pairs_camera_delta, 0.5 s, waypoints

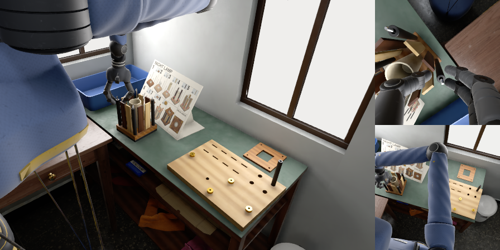R -334 -122 1338, -13 81 57, -99 -7 -12, 27, tips 0 -24 176, 15 24 177, -15 27 178. Camera 1611, 5 -83 -56

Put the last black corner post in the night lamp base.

position x=+7 y=-32 z=-25 rotation rx=+0.0 ry=+0.2 rz=+0.2 grip=+2 thumb thumb_x=+0 thumb_y=-1 thumb_z=+0 index index_x=+0 index_y=+2 index_z=+0 middle middle_x=+0 middle_y=-2 middle_z=+0
